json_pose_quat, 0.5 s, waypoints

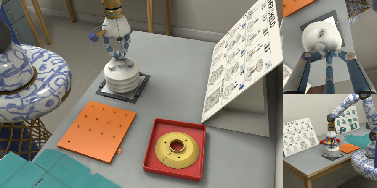R 385 177 105, 1 0 -100, -60 80 0, 3, tips 0 -12 145, 8 5 145, -7 2 144. Base. Camera 729 -473 614, -28 67 -69, 94 34 -6
{"arm": {"position": [0.385, 0.177, 0.105], "rotation": [0.002, -0.317, 0.948, -0.002], "gripper": 0.003, "thumb": [0.000, -0.012, 0.145], "index": [0.008, 0.005, 0.145], "middle": [-0.007, 0.002, 0.144]}, "base": [0.000, 0.000, 0.000]}

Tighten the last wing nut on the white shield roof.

{"arm": {"position": [0.384, 0.175, 0.103], "rotation": [0.002, 0.276, 0.961, 0.000], "gripper": 0.000, "thumb": [0.000, -0.005, 0.142], "index": [0.000, -0.001, 0.140], "middle": [0.000, 0.000, 0.140]}}
